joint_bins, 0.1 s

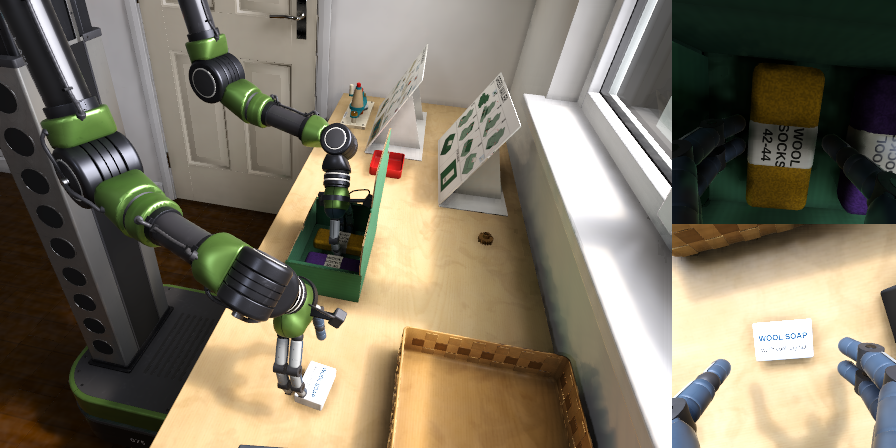R joints 25 10 80 41 -93 69, 542 -350 77, 21 -3 -98, -13 -99 0, 99, tips 0 -59 146, 12 57 147, -12 57 147. L joints -16 8 75 39 -69 92, 523 36 24, 14 0 -99, -1 -100 -1, 70, tips 0 44 145, 12 -43 147, -12 -43 147. Torso joints 680. Base. Camera 650 -796 698, -14 79 -60, 98 21 5

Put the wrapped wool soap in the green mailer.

128 129 122 128 132 125 197 128 129 128 128 127 128 128 126 128 128 128 128 128 128 128 142 128 128 128 128 128 128 128 128 128 128 128 128 128
